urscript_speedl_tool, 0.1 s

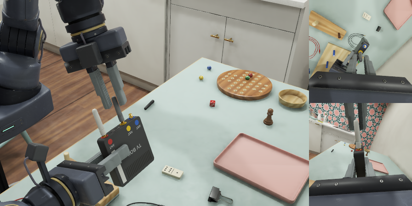R -69 436 495, 60 2 80, 74 -40 -55, 20. L -75 355 546, 30 92 -25, 94 -33 -8, 19. Camera 606, 0 55 83, 100 0 0

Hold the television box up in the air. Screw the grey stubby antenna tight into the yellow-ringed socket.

speedl(in_tool([0.000, 0.000, 0.000, 0.00, 0.00, 0.00]), a=5) # right
rq_move(255) # right
speedl(in_tool([0.004, -0.002, 0.000, 0.01, 0.06, -0.35]), a=5) # left
rq_move(212) # left
